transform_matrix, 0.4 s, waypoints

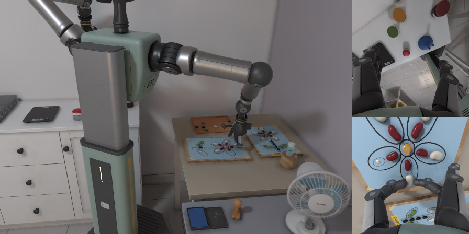R 353 -486 31, 9 4 -99, 87 48 10, 10, tips 0 -15 129, 23 87 141, 0 13 131, -23 87 141. L 341 442 427, 0 0 -100, 0 -100 0, 126, tips 0 76 145, 23 -74 147, 0 -74 147, -23 -74 147. Base. Camera -989 -733 839, 82 37 -44, 42 -91 1
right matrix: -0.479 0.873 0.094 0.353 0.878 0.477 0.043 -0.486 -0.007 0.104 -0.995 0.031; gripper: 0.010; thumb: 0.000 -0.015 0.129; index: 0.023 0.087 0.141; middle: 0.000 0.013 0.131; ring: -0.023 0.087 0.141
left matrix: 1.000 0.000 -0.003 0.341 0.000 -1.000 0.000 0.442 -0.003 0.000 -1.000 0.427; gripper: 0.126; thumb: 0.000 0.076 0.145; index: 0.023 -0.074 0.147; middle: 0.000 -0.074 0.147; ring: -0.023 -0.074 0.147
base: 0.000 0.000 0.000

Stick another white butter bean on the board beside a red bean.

right matrix: -0.487 0.868 0.093 0.355 0.873 0.485 0.044 -0.486 -0.007 0.103 -0.995 0.022; gripper: 0.000; thumb: 0.000 -0.013 0.127; index: 0.023 0.091 0.138; middle: 0.000 0.008 0.127
left matrix: 1.000 0.000 -0.002 0.341 0.000 -1.000 -0.002 0.442 -0.002 0.002 -1.000 0.427
